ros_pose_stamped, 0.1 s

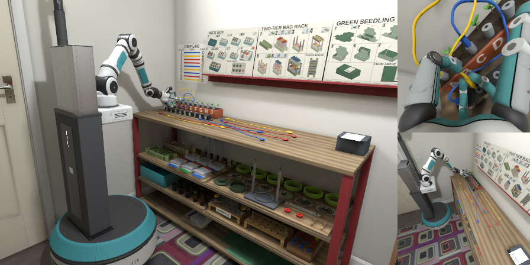R 749 185 864, 90 -19 -39, -36 14 -92, 22, tips 0 -19 133, 111 -36 131, 12 15 133, -12 15 133, -109 -36 133. Base. Camera -622 -1312 1173, 71 65 -27, 68 -74 2
pose: {position: {x: 0.7492, y: 0.1852, z: 0.8636}, orientation: {x: -0.503, y: 0.663, z: -0.418, w: 0.364}}
gripper: {position: 0.0217}
thumb: {thumb_x: 0.0000, thumb_y: -0.0187, thumb_z: 0.1326}
index: {index_x: 0.1112, index_y: -0.0363, index_z: 0.1307}
middle: {middle_x: 0.0119, middle_y: 0.0149, middle_z: 0.1328}
ring: {ring_x: -0.0118, ring_y: 0.0147, ring_z: 0.1326}
little: {little_x: -0.1088, little_y: -0.0356, little_z: 0.1328}
base: {forward: 0.0000, left: 0.0000, turn_left: 0.000}

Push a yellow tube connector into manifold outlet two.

pose: {position: {x: 0.7474, y: 0.1842, z: 0.8549}, orientation: {x: -0.503, y: 0.663, z: -0.419, w: 0.364}}
gripper: {position: 0.0071}
thumb: {thumb_x: 0.0000, thumb_y: -0.0180, thumb_z: 0.1320}
index: {index_x: 0.1129, index_y: -0.0370, index_z: 0.1295}
middle: {middle_x: 0.0019, middle_y: 0.0128, middle_z: 0.1277}
ring: {ring_x: -0.0025, ring_y: 0.0152, ring_z: 0.1296}
little: {little_x: -0.1125, little_y: -0.0367, little_z: 0.1291}
base: {forward: 0.0000, left: -0.0001, turn_left: 0.000}
